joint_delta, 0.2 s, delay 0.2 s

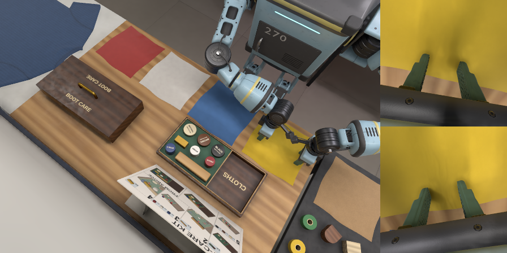R joints 89 -8 -97 81 -109 82 1, 371 125 13, 0 0 -100, 100 0 0, 43. L joints 90 64 -99 119 70 -72 -32, 378 309 13, 0 1 -100, -100 1 0, 45. Torso joints 466. Base. Camera 926 45 969, -37 -19 -91, -56 82 6

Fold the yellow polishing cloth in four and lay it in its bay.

R499500498497498497498503 L500500500499500501500500
